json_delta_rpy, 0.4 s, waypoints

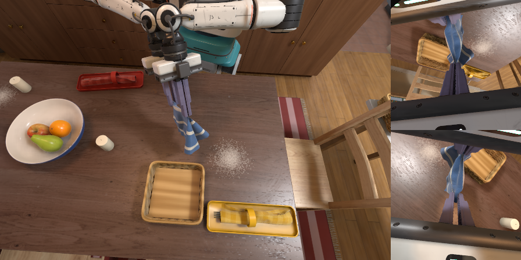R 513 17 194, 43 33 -84, 75 -65 13, 10. L 570 93 254, 43 32 -84, -75 65 -13, 3. Base. Camera 845 215 754, -41 -13 -90, -34 94 2

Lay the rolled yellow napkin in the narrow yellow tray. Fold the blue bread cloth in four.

{"right": {"position": {"x": -3.7, "y": 6.9, "z": -4.3}, "rotation": {"roll": 6.5, "pitch": -1.7, "yaw": -6.3}, "grip": 0.04}, "left": {"position": {"x": 2.4, "y": -4.3, "z": 5.9}, "rotation": {"roll": 6.3, "pitch": -1.9, "yaw": -5.8}, "grip": 0.00}}
